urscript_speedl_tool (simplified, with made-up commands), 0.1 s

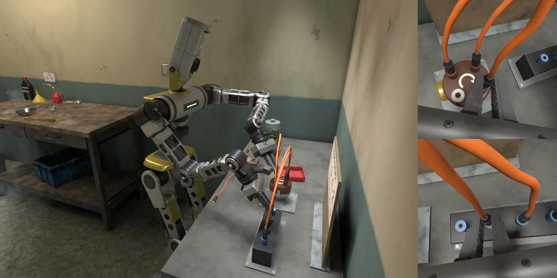R 209 576 783, 58 80 -17, -29 1 -96, 13. L 277 543 1009, 42 73 -54, -79 0 -61, 13. Base. Camera 717, 0 37 93, 100 1 0

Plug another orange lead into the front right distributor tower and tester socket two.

right: speedl(in_tool([-0.020, 0.003, 0.024, 0.00, 0.00, 0.00]), a=5)
right: rq_move(255)
left: speedl(in_tool([-0.019, -0.001, 0.020, 0.01, 0.04, 0.01]), a=5)
left: rq_move(255)
set_base([0.000, 0.000, 0.00])
